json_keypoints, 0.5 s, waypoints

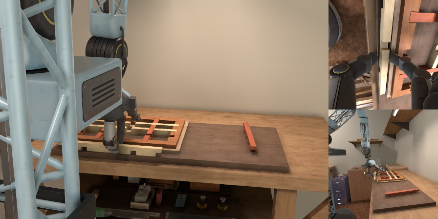R 561 54 894, 26 2 -97, 96 9 26, 23, tips 0 -24 176, 30 125 157, 0 23 178, -30 122 159. Base. Camera -465 -375 1308, 93 26 -27, 28 -96 1
{"arm": {"points": [529.7, 51.4, 1009.5, 539.9, 52.3, 888.0, 581.3, 56.2, 899.1], "thumb": [0.0, -23.8, 176.1], "index": [30.3, 124.8, 156.8], "middle": [0.0, 22.5, 177.9], "ring": [-30.3, 122.1, 159.3]}, "base": [0.0, 0.0, 0.000]}

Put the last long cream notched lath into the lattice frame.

{"arm": {"points": [531.6, 52.3, 1005.1, 543.0, 53.3, 883.9, 581.9, 57.0, 894.4], "thumb": [0.0, -21.7, 176.1], "index": [30.3, 125.2, 156.7], "middle": [0.0, 20.2, 178.3], "ring": [-30.3, 125.4, 156.2]}, "base": [0.2, 0.0, 0.000]}
